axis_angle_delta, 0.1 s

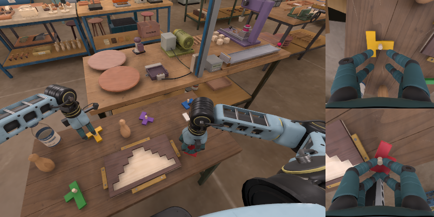R 326 -230 74, 0 0 -100, -32 -95 0, 6, tips 19 -10 130, 19 12 131, -19 5 130, -19 -5 130. L 565 158 63, 0 0 -100, -94 -34 0, 26, tips 19 21 131, 19 -21 131, -19 -21 131, -19 21 131. Base. Camera 126 -30 605, 61 -24 -75, -37 -93 0

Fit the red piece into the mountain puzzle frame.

right position: -0.7 4.3 0.3; rotation: -0.02 0.01 1.00 23.5; gripper: 0.0; thumb: 0.0 1.6 -0.8; index: 0.0 -2.5 -1.3; middle: 0.0 -2.2 -1.3; ring: 0.0 2.1 -1.4
left position: 0.0 0.0 0.0; thumb: 0.0 0.0 0.0; index: 0.0 0.0 0.1; middle: 0.0 0.0 0.1; ring: 0.0 0.1 0.0
base: 0.0 0.0 0.0
